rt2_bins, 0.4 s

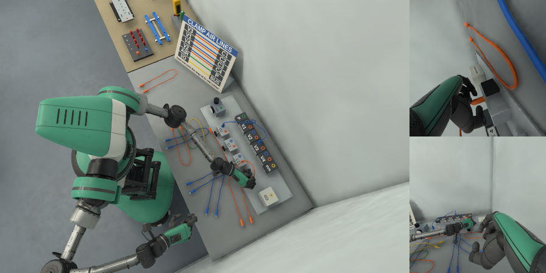R 410 -259 321, 7 70 -71, 98 10 19, 12, tips 18 27 106, 18 66 108, 6 43 74, -10 40 66, -22 39 60. L 733 -21 55, 85 36 -38, -39 92 -2, 13, tips 17 -27 106, 17 -67 107, 6 -44 71, -10 -41 61, -21 -40 56. Base. Camera 494 -351 1425, -3 37 -93, 100 8 0

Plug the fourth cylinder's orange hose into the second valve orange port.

0 128 128 128 128 128 128 220 128 128 128 128 128 128 128 128 128 128 128 128 128 128 128 120 124 146 128 128 128 220 128 128 128 128 128 128 128 128 128 128 127 130 128 128 128 128 128 128
